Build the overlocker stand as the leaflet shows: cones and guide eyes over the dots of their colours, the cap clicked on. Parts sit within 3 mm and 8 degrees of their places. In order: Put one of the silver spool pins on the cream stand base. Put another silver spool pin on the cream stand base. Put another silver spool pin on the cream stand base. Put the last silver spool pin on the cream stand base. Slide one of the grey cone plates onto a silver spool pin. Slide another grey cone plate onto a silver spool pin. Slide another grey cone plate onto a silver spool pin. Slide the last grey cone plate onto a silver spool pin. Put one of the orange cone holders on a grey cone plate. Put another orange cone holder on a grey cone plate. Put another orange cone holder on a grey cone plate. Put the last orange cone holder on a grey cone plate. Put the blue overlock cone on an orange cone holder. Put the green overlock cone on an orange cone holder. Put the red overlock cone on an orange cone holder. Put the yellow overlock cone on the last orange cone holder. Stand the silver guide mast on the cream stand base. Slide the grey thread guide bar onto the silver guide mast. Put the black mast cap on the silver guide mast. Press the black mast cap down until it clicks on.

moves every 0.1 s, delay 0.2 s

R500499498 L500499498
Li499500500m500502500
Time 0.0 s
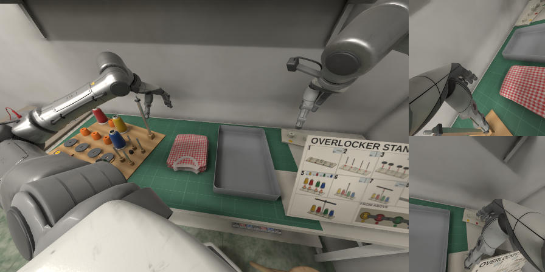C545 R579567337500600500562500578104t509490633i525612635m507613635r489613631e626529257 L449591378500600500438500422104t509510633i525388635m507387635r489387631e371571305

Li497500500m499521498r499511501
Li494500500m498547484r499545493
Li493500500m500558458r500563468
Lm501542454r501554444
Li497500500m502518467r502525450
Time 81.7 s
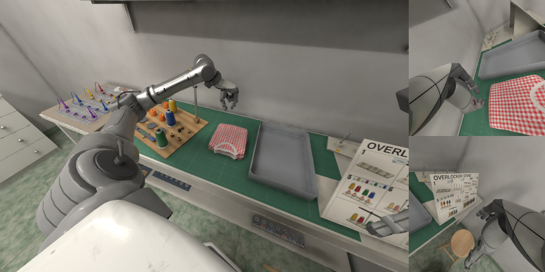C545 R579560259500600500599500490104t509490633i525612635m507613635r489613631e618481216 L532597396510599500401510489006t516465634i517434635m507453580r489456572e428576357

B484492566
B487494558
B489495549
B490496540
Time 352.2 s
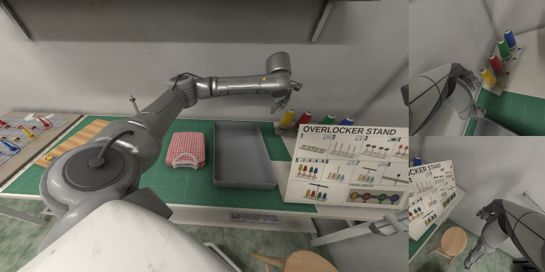C545 R579559259500600500599500490104t509490633i525612635m507613635r489613631e617480215 L587595387502600499425501434050t513482634i526416636m506416635r489457571e479561364

hold
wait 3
L500499499
hold
L500499499
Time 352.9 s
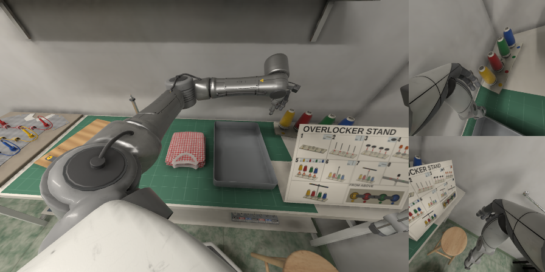C545 R579559259500600500599500490104t509490633i525612635m507613635r489613631e617480215 L587595387501600499425500434050t513482634i526416636m506416635r489457571e479561364

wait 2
B499500503
B494500512
B487501525
B479501540
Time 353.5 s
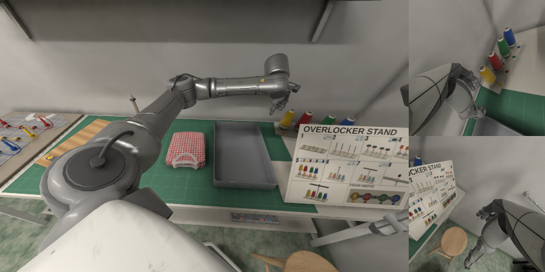C545 R579559259500600500599500490104t509490633i525612635m507613635r489613631e616480215 L587595387501600499425500434050t513482634i526416636m506416635r489457571e479561363

B472501552
B466501563
B463502570
B461501575
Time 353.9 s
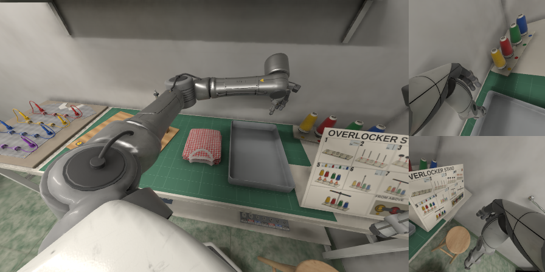C545 R579559258500600500599500490104t509490633i525612635m507613635r489613631e617480214 L587595386501600499425500434050t513482634i526416636m506416635r489457571e479561363

B460501577
B461500576
B463501571
B467501563
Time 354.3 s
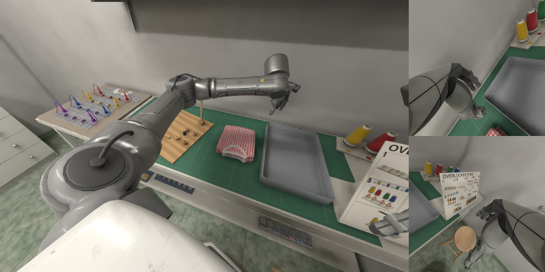C545 R579559259500600500599500490104t509490633i525612635m507613635r489613631e617480215 L587595387502600499425500434050t513482634i526416636m506416635r489457571e479561363

B472501553
B479501541
B486501527
B494500513
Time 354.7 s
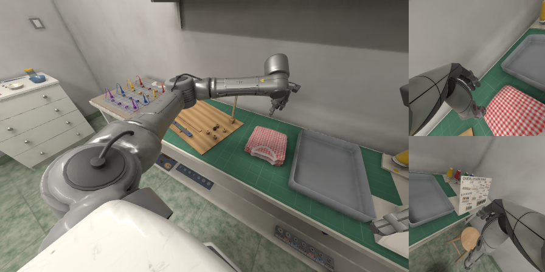C545 R579559259500600500599500490104t509490633i525612635m507613635r489613631e618480215 L588595387502600499425501434050t513482634i526416636m506416635r489457571e480561364

hold
hold
hold
hold
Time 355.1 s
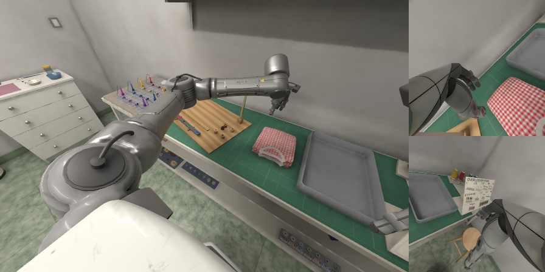C545 R579559259500600500599500490104t509490633i525612635m507613635r489613631e617480215 L587596387501600499425500434050t513482634i526416636m506416635r489457571e479561364

hold
hold
hold
hold
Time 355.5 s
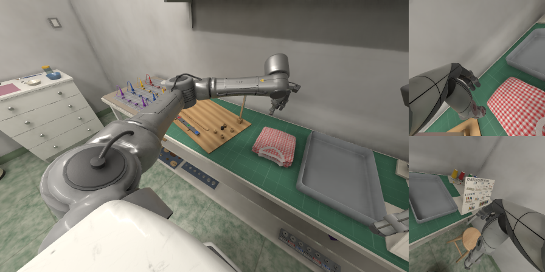C545 R579559259500600500599500490104t509490633i525612635m507613635r489613631e617480215 L587595387502600499425500434050t513482634i526416636m506416635r489457571e479561364

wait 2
Li499499500m500501500
Lt499506501i498493501m500511495
Lt497515501i495483501m499525481
Lt496523500i494478500m499533461
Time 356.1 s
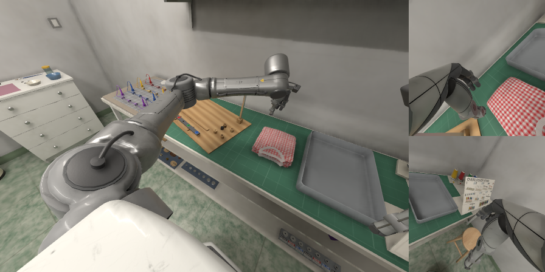C545 R579559259500600500599500490104t509490633i525612635m507613635r489613631e617480215 L587595387501600499425500434050t513482634i525415636m506417635r489457571e479561364

Lt497521498i494481498m500525456
Li495489497m501511467
Lt499506498m501502487
Lm501500494
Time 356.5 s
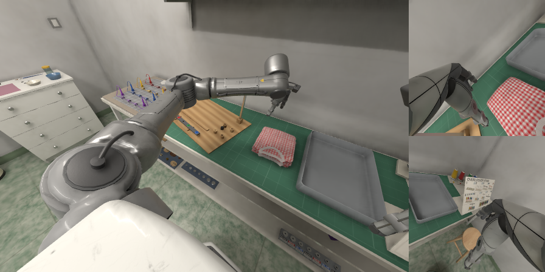C545 R579559259500600500599500490104t509490633i525612635m507613635r489613631e617480215 L587595387501600499425500434069t509507634i519390635m506453591r489457571e479561364

Lt500501500
L499495500t501495501i499500500m500500497
L497488501t502491501i500504500
L493479504t502488501i500507500
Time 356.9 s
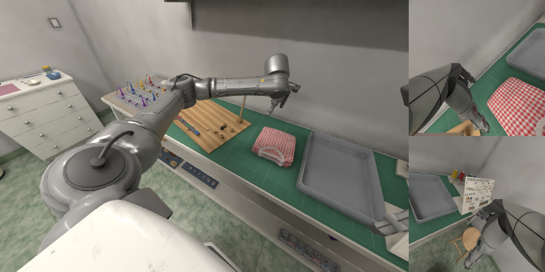C545 R579559259500600500599500490104t509490633i525612635m507613635r489613631e617480215 L587595387501600499425500434071t509510633i516392636m507453581r489457571e479561364

L486471510t502489500i500509499
L478466518501500500500t502490500i500509499
L472465524t502490500i500510500
L468467527501501499500t502489500i500510500
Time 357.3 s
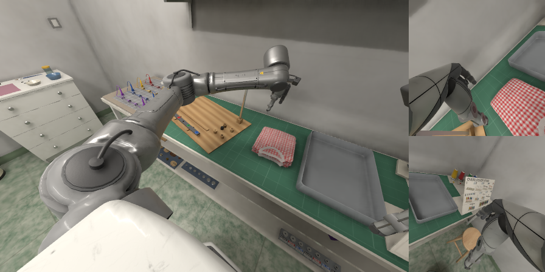C545 R579559259500600500599500490104t509490633i525612635m507613635r489613631e617480215 L583586390502600499425501434053t511496634i516402636m507453580r489457571e475555365

L466468528501501499500t502490500i500511500
L466470529t502490500i500511500
L466471529502500500500t501491500i500511500e479483500
L469474526t501493500i500505500
